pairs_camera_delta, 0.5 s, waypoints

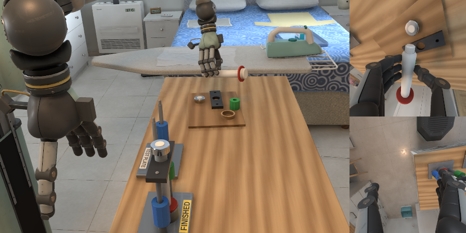R -162 90 560, 5 88 47, 19 -47 86, 126, tips 0 -75 145, 23 74 147, 0 74 147, -23 74 147. L 150 -170 1361, 14 99 4, 59 -12 80, 23, tips 0 21 144, 23 -19 147, 0 -19 146, -23 -19 146. Base. Camera 1494, -6 -88 -47

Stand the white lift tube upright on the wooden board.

R: position x=+0 y=+0 z=+0 rotation rx=+0.1 ry=+0.0 rz=+0.0 index index_x=+0 index_y=+0 index_z=+0 middle middle_x=+0 middle_y=+0 middle_z=+0 ring ring_x=+0 ring_y=+0 ring_z=+0 | L: position x=-8 y=-12 z=-32 rotation rx=-17.1 ry=-28.8 rz=+1.3 grip=-15 thumb thumb_x=+0 thumb_y=-11 thumb_z=-4 index index_x=+0 index_y=+7 index_z=-2 middle middle_x=+0 middle_y=+7 middle_z=-2 ring ring_x=+0 ring_y=+6 ring_z=-2 | base forward=+0 left=+0 turn_left=+0.0
